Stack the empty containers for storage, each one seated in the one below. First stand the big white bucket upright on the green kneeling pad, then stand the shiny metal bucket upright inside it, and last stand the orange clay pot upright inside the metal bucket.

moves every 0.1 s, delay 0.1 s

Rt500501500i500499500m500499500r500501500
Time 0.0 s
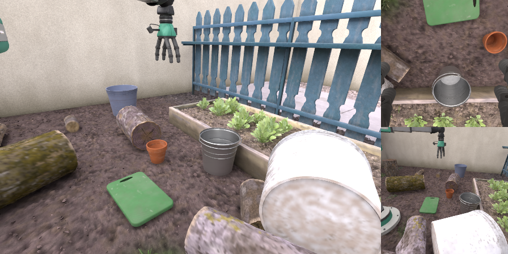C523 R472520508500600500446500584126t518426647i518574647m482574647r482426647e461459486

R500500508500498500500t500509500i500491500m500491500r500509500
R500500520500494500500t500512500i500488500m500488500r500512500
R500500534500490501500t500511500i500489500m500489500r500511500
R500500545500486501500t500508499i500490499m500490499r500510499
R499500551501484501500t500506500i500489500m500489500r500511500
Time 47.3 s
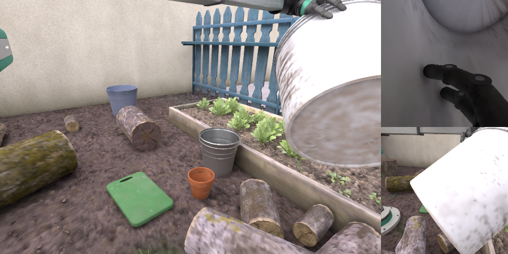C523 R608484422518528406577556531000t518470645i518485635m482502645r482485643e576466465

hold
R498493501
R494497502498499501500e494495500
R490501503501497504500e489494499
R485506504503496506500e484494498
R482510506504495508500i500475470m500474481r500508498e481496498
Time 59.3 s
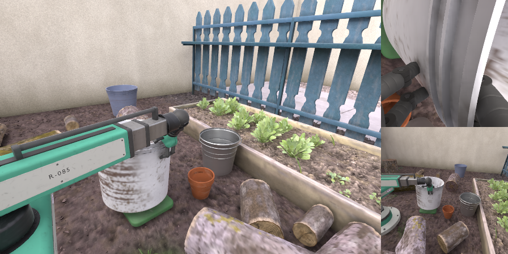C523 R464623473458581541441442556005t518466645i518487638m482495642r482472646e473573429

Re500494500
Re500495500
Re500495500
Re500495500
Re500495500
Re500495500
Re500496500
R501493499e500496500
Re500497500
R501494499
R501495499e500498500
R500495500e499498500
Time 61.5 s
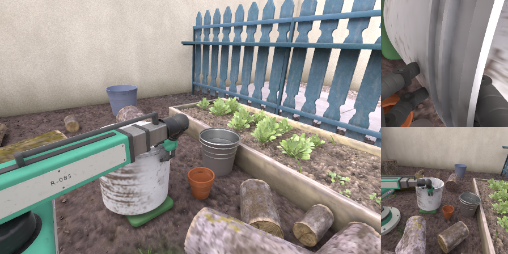C523 R464628473458581541441442556005t518466645i518487638m482495642r482473645e473578428

Re499498501
R499494502e499496504
Re498495504
Re499495504
Re499495504
Re499495504
R501497499503500506500
Re500500500
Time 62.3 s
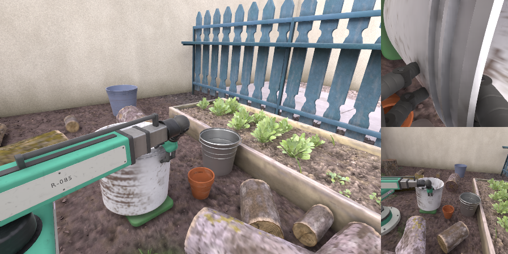C523 R465628472458580542442440555005t518466645i518487638m482495642r482472645e474579427

Re499497503
Re498495504
R499494502e498495504
R498497502499500500500t500509499i500484485m500495498r499516496e498495504
Rt500499500i500499500m500500501r500501500e498495504
Rt500498500i500501500m500501500r500497500
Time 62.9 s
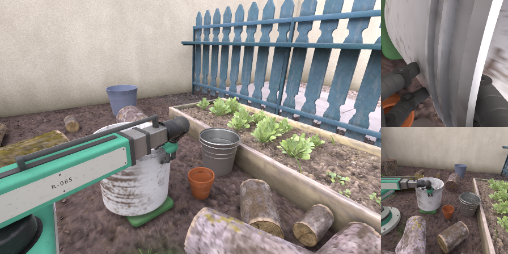C523 R464629472461582541440443556006t518465645i518486637m482496643r482473645e472578427

Rt500500499i500504501m500502500r500497500
R501497500t500500499i500505501m500504499r500496500
R501498500500500501500t500495500i500516504m500515501r500492500
Rt500485501i500536507m500533503r500484501
Rt501479501i500548508m500543504r500482501
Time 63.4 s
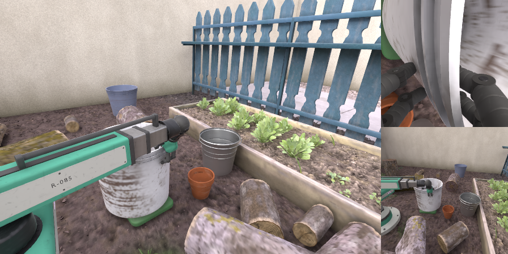C523 R464628472458581542441441555023t518457645i518496640m482505643r482466646e473578428

Rt500488501i500543505m500535503r500488501
Rt500499501m500521501r500497500
Rt500506500i500513500m500509500
Rt500508500i500506500
Rt500507500
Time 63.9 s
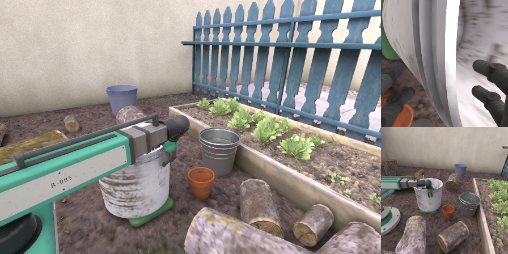C523 R464628472458581542441441555082t518446647i518544647m482545647r482453647e473578428

Rt500506500m500501500
Rt500504500
hold
hold
R500499500
R500494500e500494500
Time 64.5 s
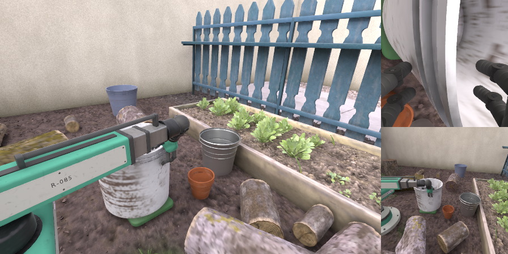C523 R464628472458581542441441556077t518453647i518546647m482546647r482453647e473578428

R500487500e500487500
R500480500e501482500
R500475500e501479499
R500472500e502478498
R500473500e502478499
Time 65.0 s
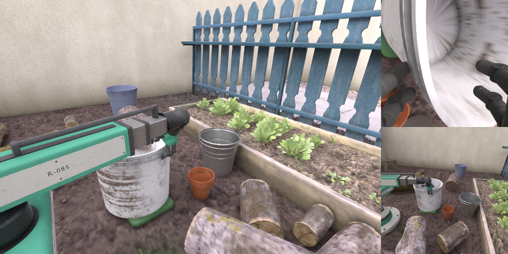C523 R464617472457580543442440555077t518453647i518546647m482546647r482453647e474568427

R500474500e501479499
R500474500e501479499
R500475500e500479500
R500474500e501479500
R500475500t500501500e500479500
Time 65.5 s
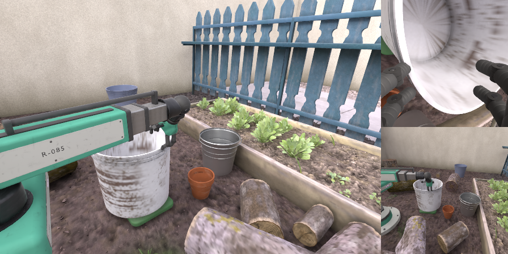C523 R464604472457580543442439555077t518453647i518546647m482546647r482453647e474555427

R500475500e500479500
R500476500e500479501
R500480500e499479502
R500486500e499484502
hold
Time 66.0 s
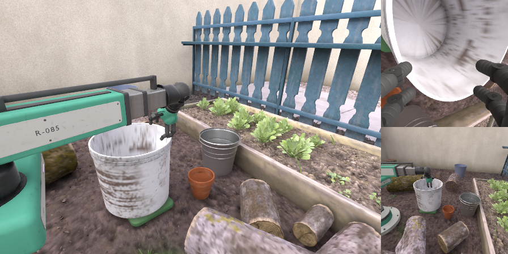C523 R465594472458581542441441556076t518454647i518546647m482546647r482453647e473544428

hold
hold
hold
hold
R510501508499500499500t500505500i500495500m500496500r500505500
R522503516497501498500
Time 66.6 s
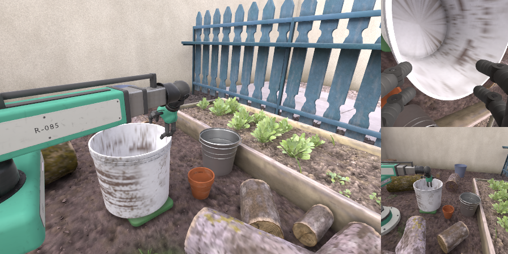C523 R465594472458581542441441556076t518454647i518546647m482546647r482454647e475544429

R534506523496501497500t500505500m500495500r500505500
R542507528495501496500t500501500i500499500m500499500r500501500
R545508530494502496500t500508499i500489499m500489499r500512499
R545506530494502496500t500502500i500498500m500498500r500503500
R545506530495502496500t500508500i500489499m500489499r500511499
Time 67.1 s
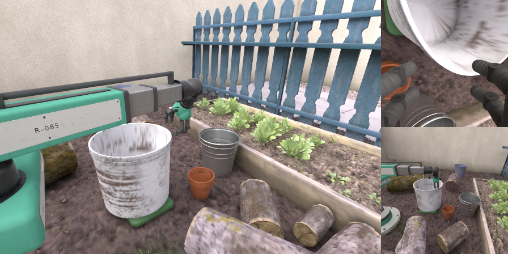C523 R485597487465587535439450562059t518462646i518537647m482537647r482463646e493544449

R546506529495502496500t500498500i500503500m500503500r500497500
R546506529495502495500t500498500m500503500
R546506529495501495500
R545506529495501495500
R545505529495502496500
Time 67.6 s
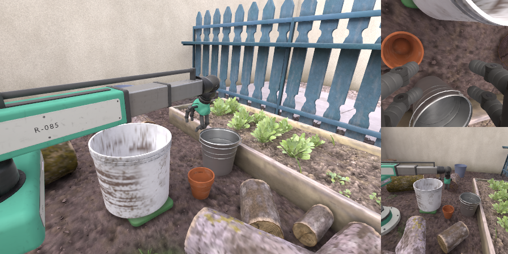C523 R511601504473592527437462568061t518462646i518538646m482538647r482462646e512544471

R546504529495502496500
R547504529495502495500
R546504528495502495500
R546504528495502495500
R546504528495502495500
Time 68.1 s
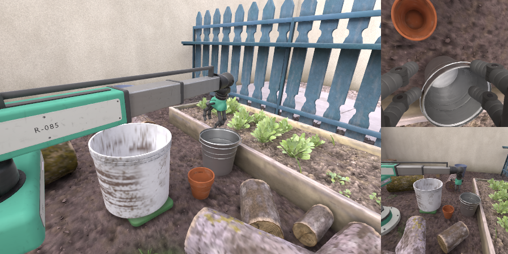C523 R536603521482597519437474573061t518461646i518539646m482539647r482462646e532544493

R546503528495502495500
R546503528495502496500
R546502528495502496500
R542502525496502495500
R535502521497501496500
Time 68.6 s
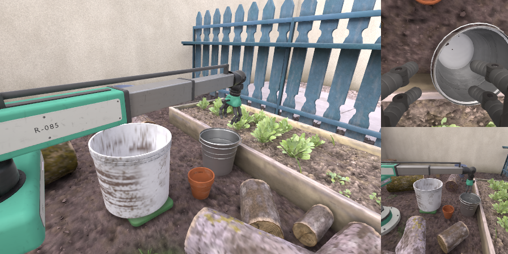C523 R562605537491599510438486577061t518461646i518539646m482539647r482461646e552544514

R526501516497501497500
R519500511
R509500505
R503500501500500499500
hold
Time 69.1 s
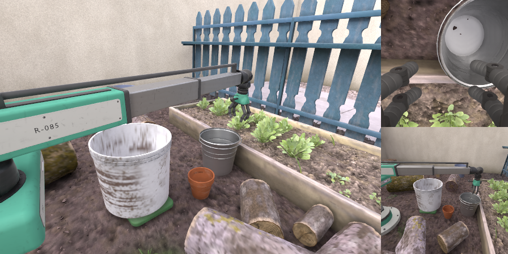C523 R572605544495600507439491578061t518461646i518539646m482539647r482461646e558544521

hold
hold
hold
R500504500e500504500
R500510500e500510500
R500517500e500517500
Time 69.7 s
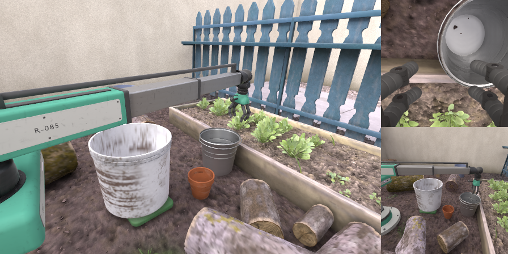C523 R572606544495600507439492578061t518461646i518539646m482539647r482461646e558546521

R500523500e500520501
R500528500e500522501
R500529500e500522501
R500527500e500521501
R500528500e500521501
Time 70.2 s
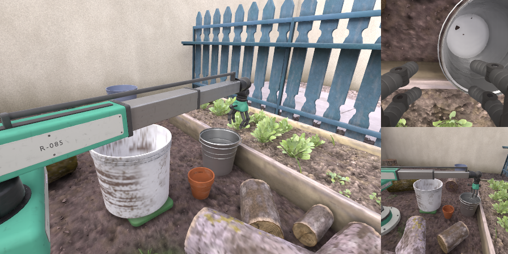C523 R572618544496600506439492578061t518461646i518539646m482539647r482461646e558558521

R500528500e500521501
R500528500e500521501
R500528500e500521501
R500528500e500521501
R500527500e500521501
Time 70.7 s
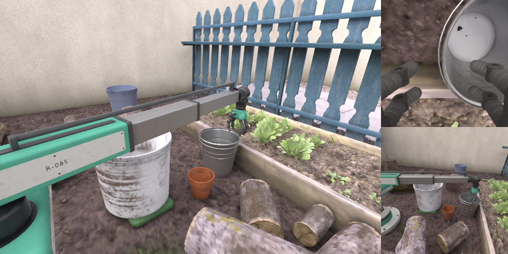C523 R572631544496600506438492578061t518461646i518539646m482539647r482461646e558571521

R500524500e501521500
R500518500e501518500
R500509500e501509500
hold
hold
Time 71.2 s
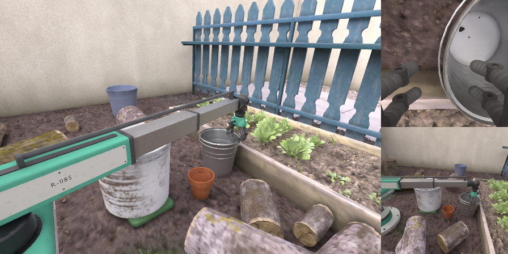C523 R572639544495600507439492578061t518461646i518539646m482539647r482461646e558578521

R500501500
R500506500e501506501
R500514500e501514501
R500522500e500519501
R500527500e500522501
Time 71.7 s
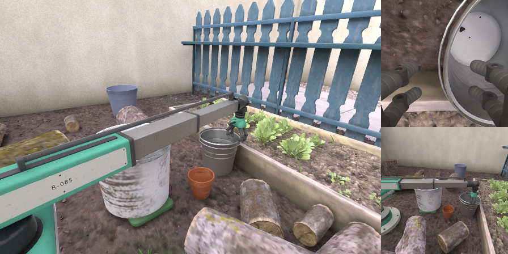C523 R572642544495600507439492578061t518461646i518539646m482539647r482461646e558581521

R500529500e500522501
R500528500e500521501
R500528500e500521501
R500528500e501521501
R500526500e501521500
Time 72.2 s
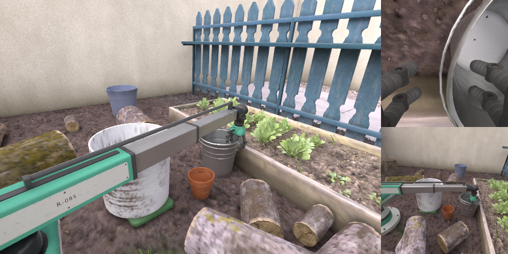C523 R572656544496600506439492578061t518461646i518539646m482539647r482461646e558596521

R500520500e501520500
R500511500e501511500
hold
hold
hold
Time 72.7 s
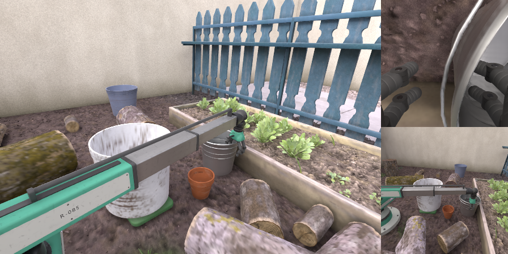C523 R572663544495600507439492578061t518461646i518539646m482539647r482461646e558601521

hold
Rt500505500i500495500m500495500r500505500
hold
Rt500505500i500495500m500495500r500505500
Rt500505500i500495500m500495500r500505500
Rt500505500i500495500m500495500r500505500
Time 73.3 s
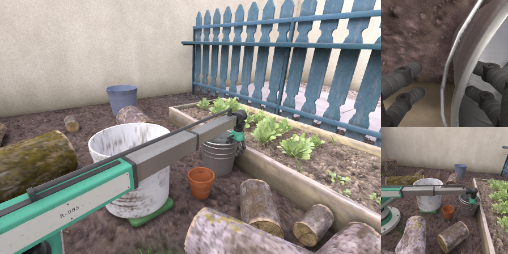C523 R572662544495600507439492578050t518467646i518533646m482534647r482467646e558601521

Rt500505500i500495500m500495500r500505500
Rt500505500i500495500m500495500r500505500
Rt500505500i500495500m500495500r500505500
Rt500505500i500495500m500495500r500505500
Rt500505500i500495500m500495500r500504500
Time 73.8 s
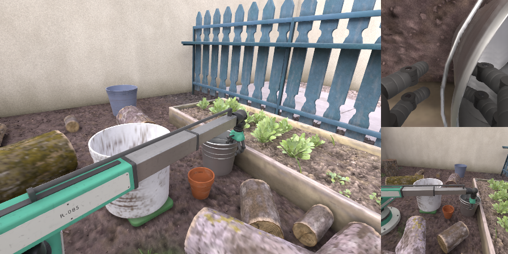C523 R572662544495600507439492578036t518475646i518527647m482526647r482474646e558601521

Rt500505500i500499500m500495500r500504500
Rt500505500i500501500m500495500r500504500
Rt500505500i500501500m500499500r500504500
Rt500505500r500504500
Rt500505500r500504500
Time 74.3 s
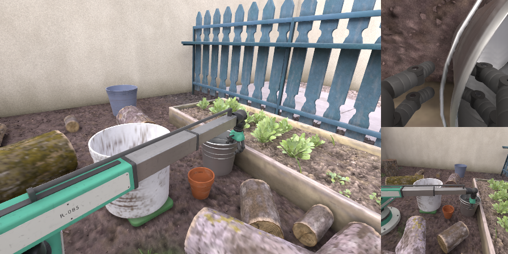C523 R572662544495600507438492578028t518483646i518527647m482524647r482480646e558601521

Rt500504500r500504500
Rt500504500r500504500
Rt500504500r500504500
Rt500504500r500504500
Rt500504500r500504500
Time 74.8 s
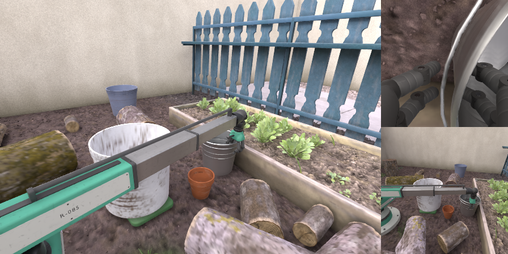C523 R572662544495600507438492578021t518490646i518527647m482524647r482485646e558601521

Rt500504500r500504500
Rt500504500r500504500
Rt500504500r500504500
Rr500504500
Rr500505500
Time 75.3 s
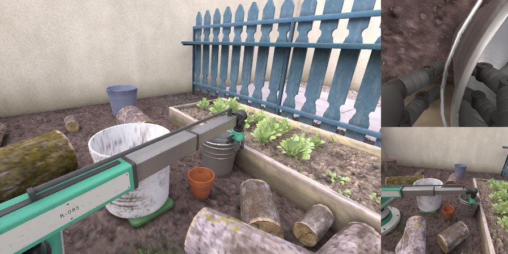C523 R572662544495600507438492578016t518496646i518527647m482524647r482491646e558601521

Rr500505500
Rt500504498i500492498m500492497r500506497
Rt500513493i500478493m500478492r500517490
Rt500521487i500466485m500466484r500527481
Rt500523484i500462481m500462480r500532476
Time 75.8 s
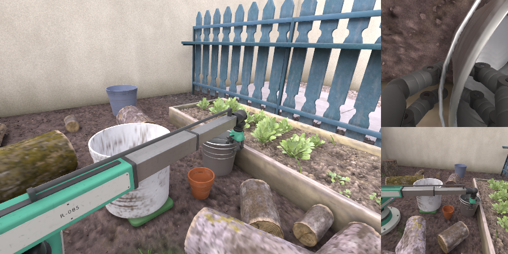C523 R572663544495600507438492578006t518499645i518521645m482519645r482497645e558601521

Ri500467483m500466482
Rt500524484i500472488m500472487r500529479
R501500499i500474489m500474488
Rt500524483
hold
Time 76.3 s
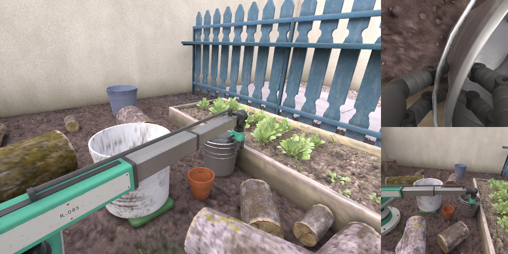C523 R572662544495600508438491578001t519499645i518516642m482514642r482499643e559601520

hold
R499498501
R499495501e499495504
R500491501e499491505
R500488501e500488504
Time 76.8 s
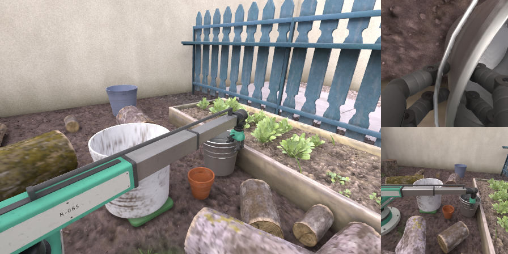C523 R572660544495600508438490578001t519500644i518517643m482514643r482500643e558599521

R501484500e500484503
R501481499e500481502
R501478498e500480501
R500475499e500479501
R500473499i500472487m500472487r500528479e501478501
